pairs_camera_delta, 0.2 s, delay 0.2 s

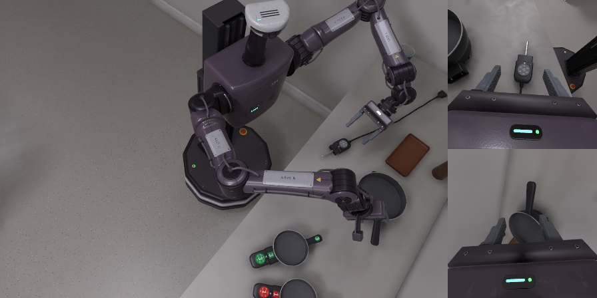R 471 221 1034, 59 41 69, -79 16 59, 63. L 513 -62 1264, -63 66 41, -54 -75 37, 80. Base. Camera 1987, 5 -45 -89

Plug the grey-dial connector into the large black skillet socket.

R: position x=+14 y=+19 z=+34 rotation rx=+5.9 ry=+1.0 rz=+4.5 | L: position x=-3 y=+4 z=+7 rotation rx=+1.6 ry=+2.8 rz=+3.0 | base forward=+0 left=+0 turn_left=+0.0
